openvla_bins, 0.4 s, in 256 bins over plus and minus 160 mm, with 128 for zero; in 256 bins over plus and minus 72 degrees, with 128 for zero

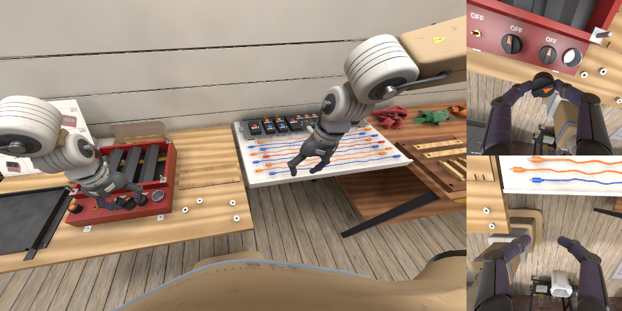R 221 50 487, -1 64 77, 99 -11 10, 45, tips 0 -31 146, 0 30 146. L -326 146 485, 0 64 77, 89 -36 29, 30, tips 0 22 145, 0 -25 146. Base. Camera 1456, 0 -64 -77

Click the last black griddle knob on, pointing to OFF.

128 128 128 128 128 128 90 128 128 128 128 128 128 50 123 133 128 95 89 31 128 128 128 128 128 128 128 128 128
